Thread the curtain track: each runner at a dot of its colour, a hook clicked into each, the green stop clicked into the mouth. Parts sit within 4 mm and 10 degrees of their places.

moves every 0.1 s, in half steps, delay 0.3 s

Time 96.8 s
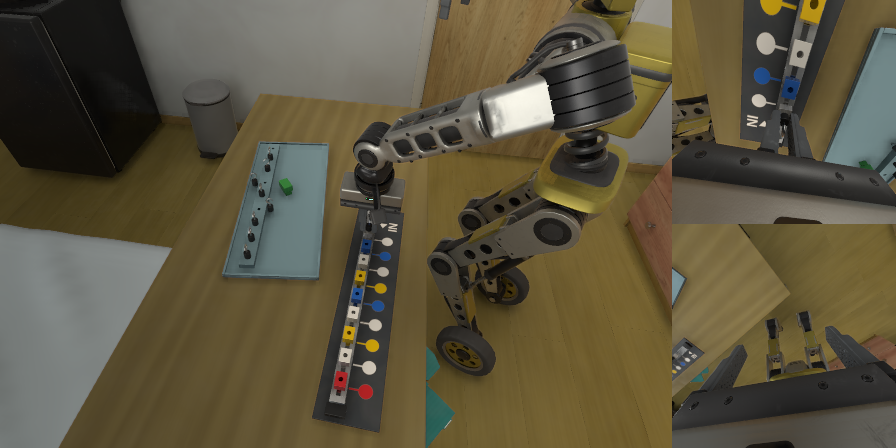C547 R570585513500600500558500581110e621543563 L517648394502599510402500518012e568552360

L500502500
L500506500
hold
L500502500500500500512
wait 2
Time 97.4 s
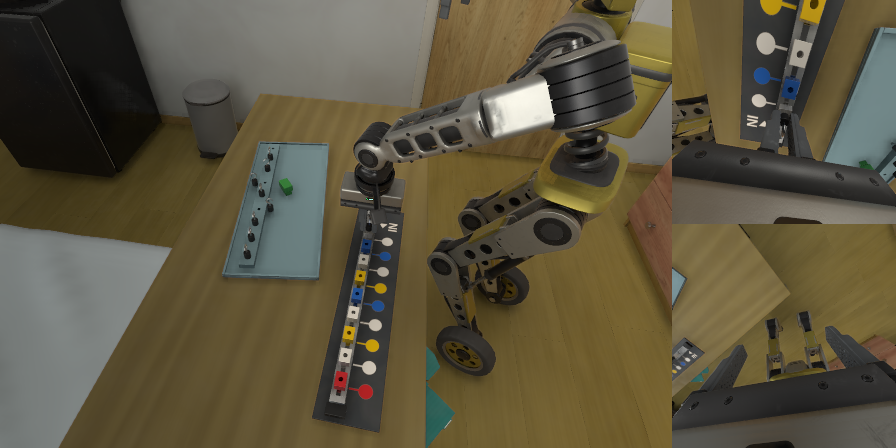C547 R570585513500600500558500581110e621542563 L517648394501599510402500518012e568552360

hold
hold
hold
L500498500
L500488500
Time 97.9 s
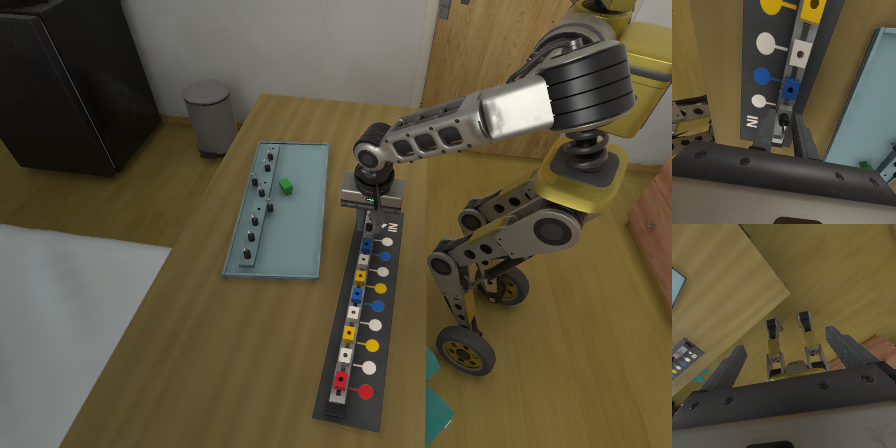C547 R570585513500600500558500581110e621543563 L517648394502599510402500518024e568552360

L498472500
L498448502
L494430506
L481432521498498500500
L465446537496498500500
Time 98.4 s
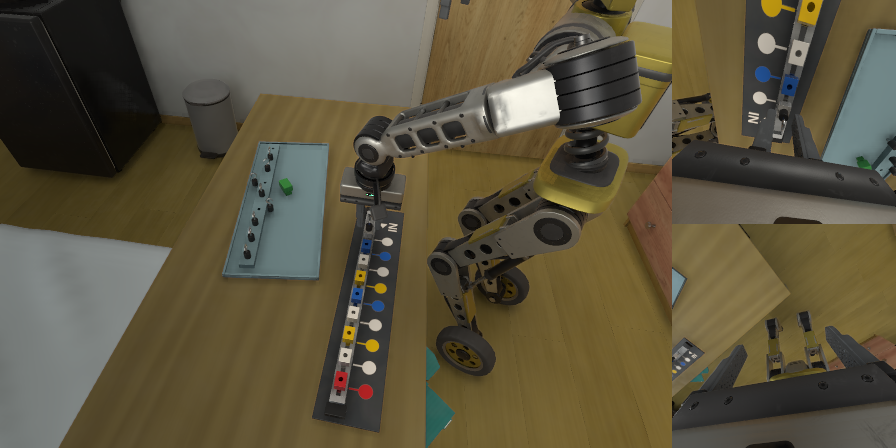C547 R570585513500600500558500581110e621543563 L517644394502599511402500518024e569551360

L448470558496496498500
L436488568
L438498566498496500500
L446500558498498502500e432580510
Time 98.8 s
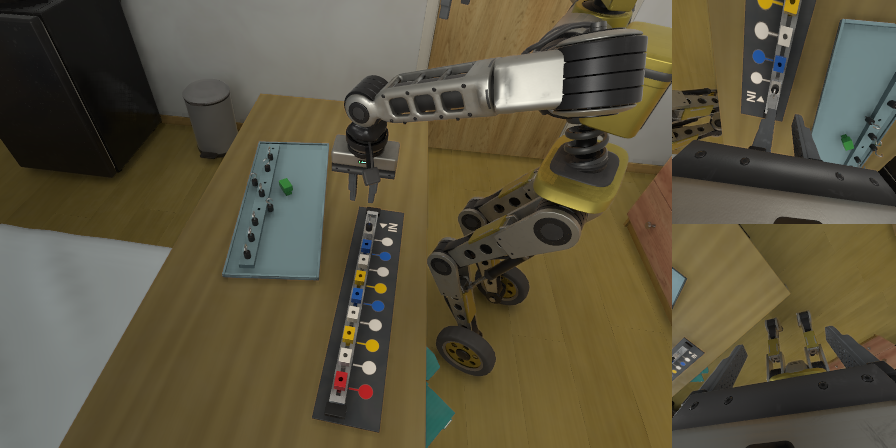C547 R570585513500600500558500581110e621542563 L512631400501600508401500517024e570549361

L450500554e436622508
L457500543498498502500e444666514
L465500531498496502500e453660532
L469500529500496502500e460620547
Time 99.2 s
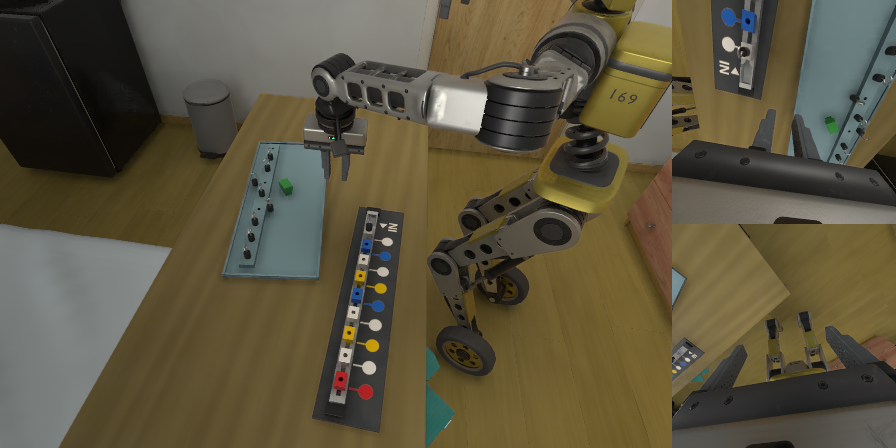C547 R570585513500600500558500581110e621542563 L499630414502600507401501515024e554562363

L469496537
L469500537498498500500
L456504549
L436508570496498500500e445518588
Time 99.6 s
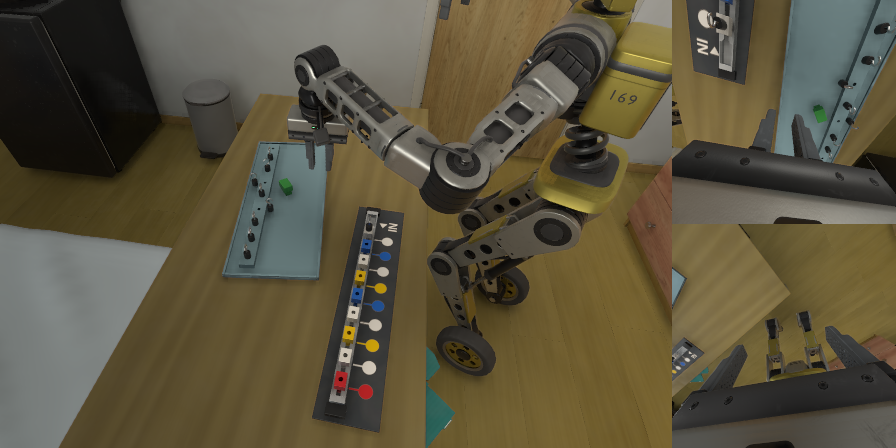C547 R570585513500600500558500581110e621543563 L491630421501600507401500513024e543593369

L427514580496498502500e443492592
L427520580496496502500e451480590
L427530578498496502500e459482593
L426536574498496502500e467486601
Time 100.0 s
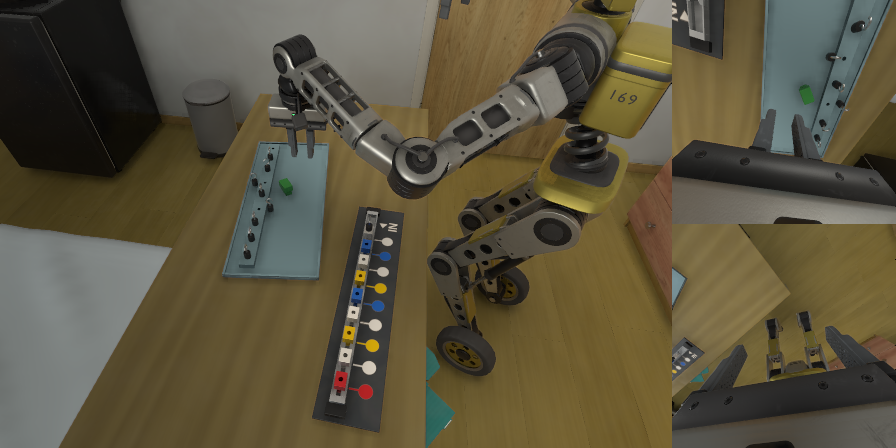C547 R570585513500600500558500581110e621542563 L480631434501600504401501511024e533602385

L440538564496496502500
L454532550
L471522527498498504500
L486516510
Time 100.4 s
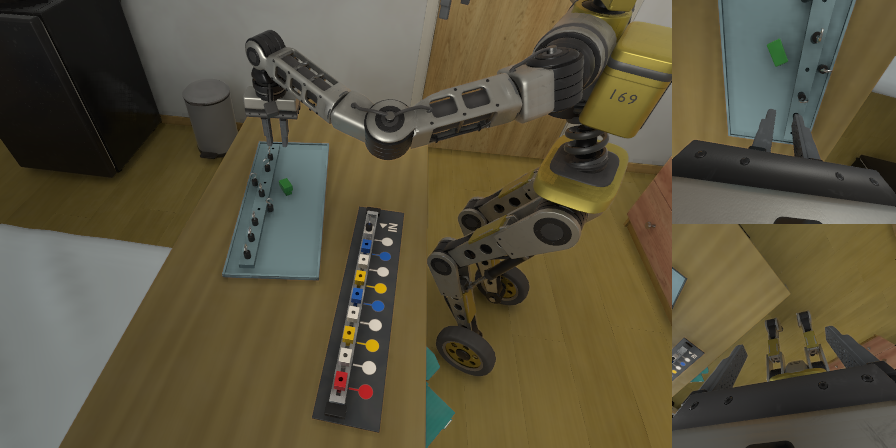C547 R570585513500600500558500581110e621542563 L465638450501600502400501508024e523598407

L494510502
hold
hold
hold
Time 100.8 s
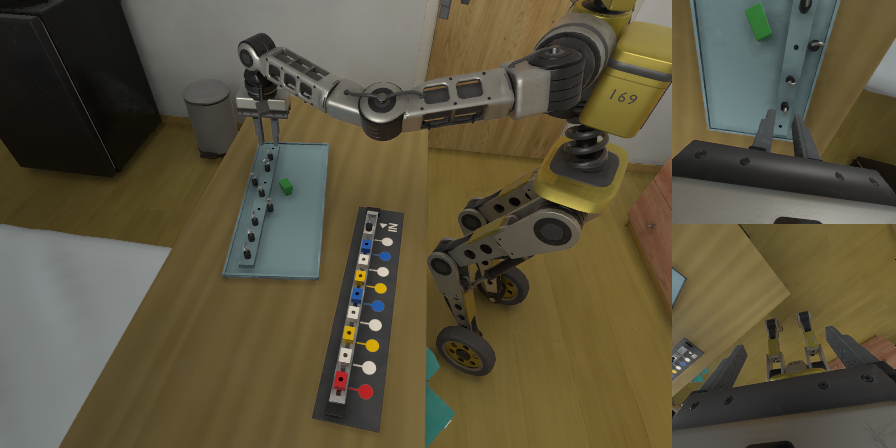C547 R570585513500600500558500581110e621542563 L460642456500600500400500507024e521597419

L500524500
L500546500
L500548498
L500536500
L500522500
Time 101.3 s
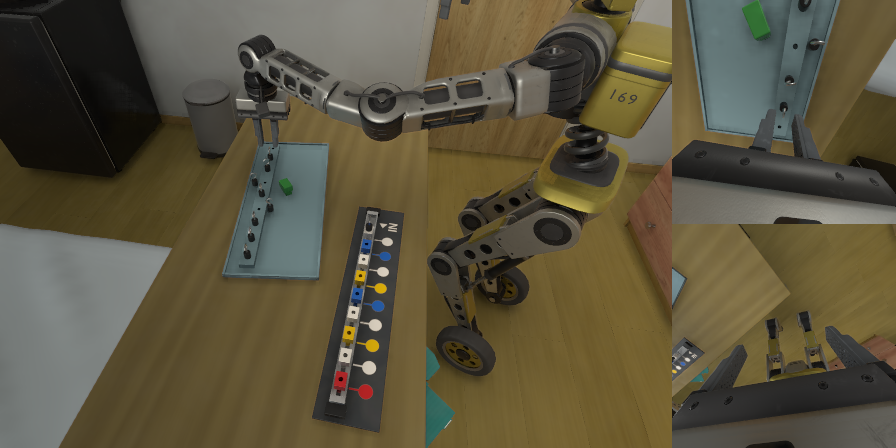C547 R570585513500600500558500581110e621542563 L460644456499600500400499507024e522598419

L500510500
hold
hold
L500500500500500500476
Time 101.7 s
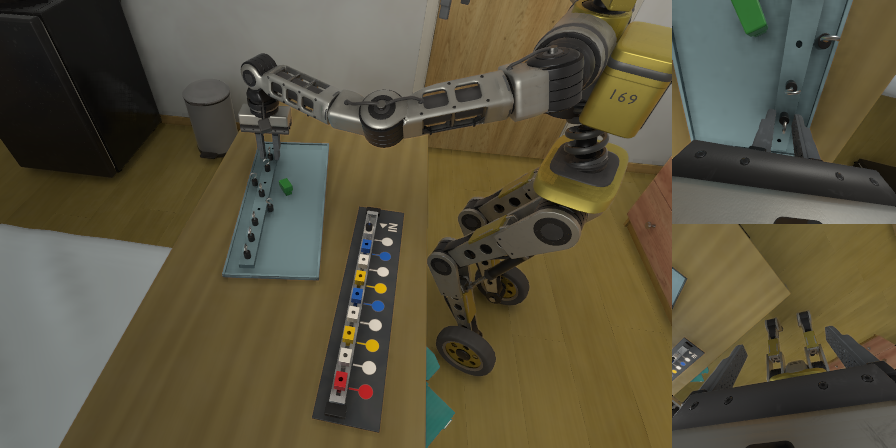C547 R570585513500600500558500581110e621542563 L460652456500600500400500507024e522601420

hold
hold
hold
hold
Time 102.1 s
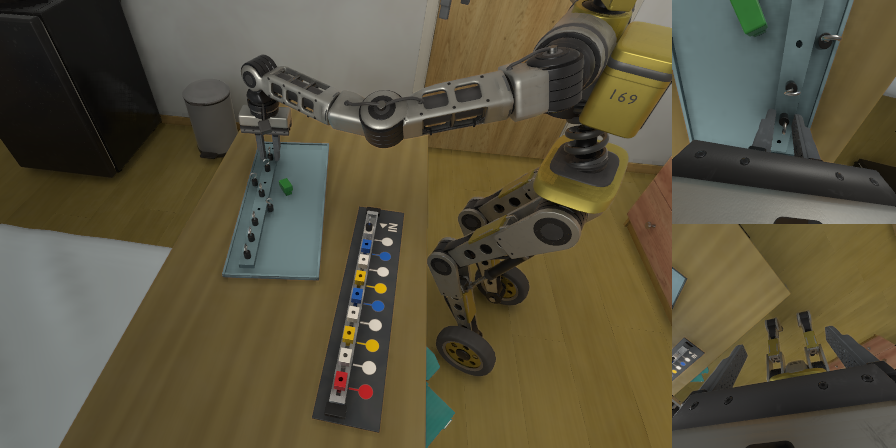C547 R570585513500600500558500581110e621542563 L460652456500600500400500507013e522601420

hold
L500488500
L500472498
L508450492500502500500
L517434479
L531442459500502498500
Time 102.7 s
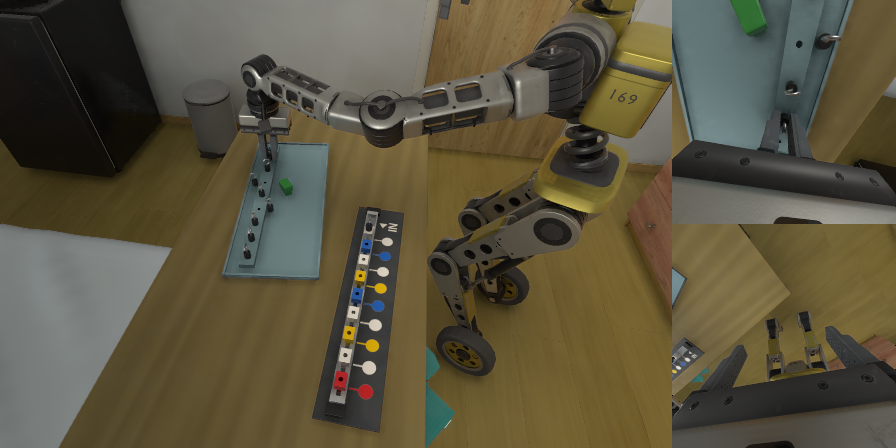C547 R570585513500600500558500581110e621542563 L460652456500600500400500507012e522601419

L544462441500502498500
L556482428500502498500
L561494422500504498500
L563500418
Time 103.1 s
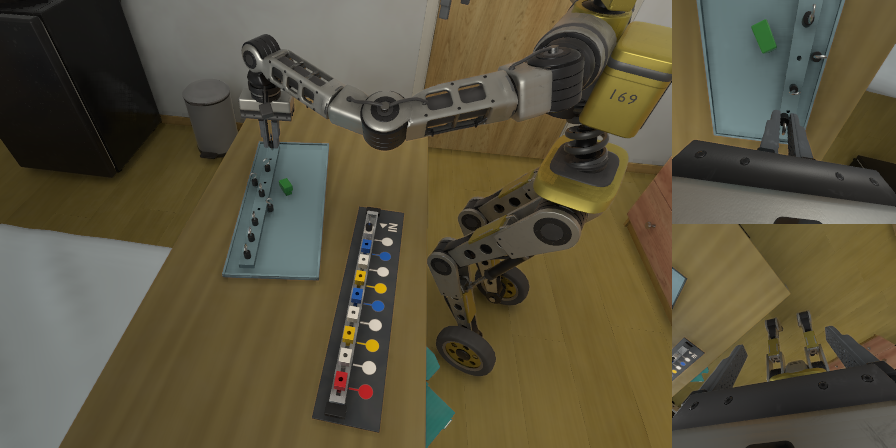C547 R570585513500600500558500581110e621542563 L463640451499600500400499509012e522598411

L563502418500502498500
L563502418500504498500
L563502418
L565500418502502500500
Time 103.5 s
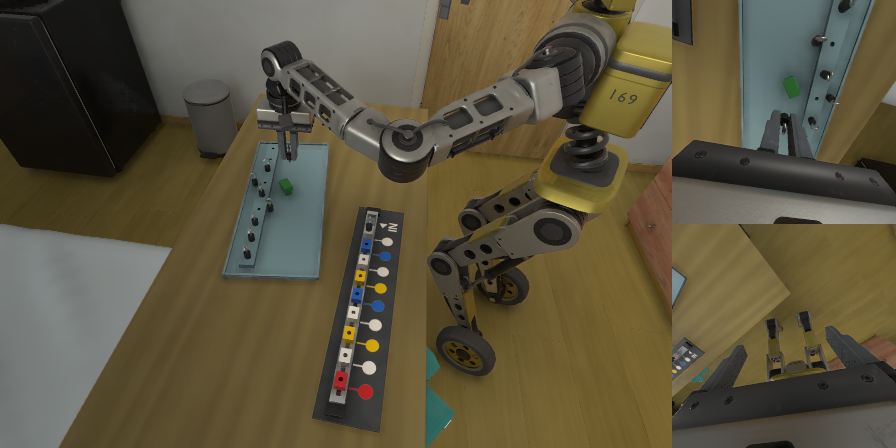C547 R570585513500600500558500581110e621543563 L476637434499600500401499511012e530598389

L563500420502504500500
L563500420500504498500
L563500418500502498500
L563500418500502498500
